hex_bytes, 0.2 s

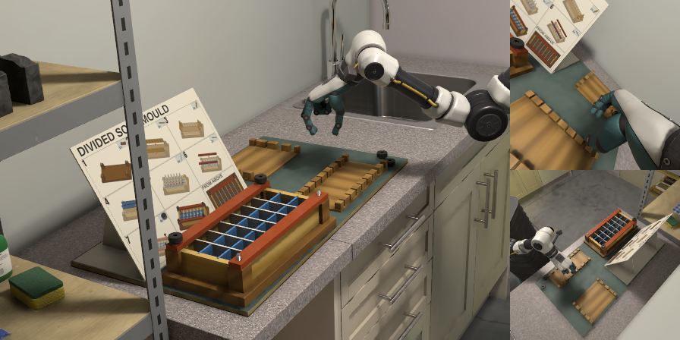R 128 679 1829, 0 100 0, -94 0 34, 37, tips 15 21 124, 24 73 126, 7 73 125, -10 41 66, -21 39 60. Base. Camera 815, -2 39 92, 100 6 0

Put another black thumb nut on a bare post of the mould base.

8008008008008008009C280080080080080080080080080080080080080080080063A9406B6
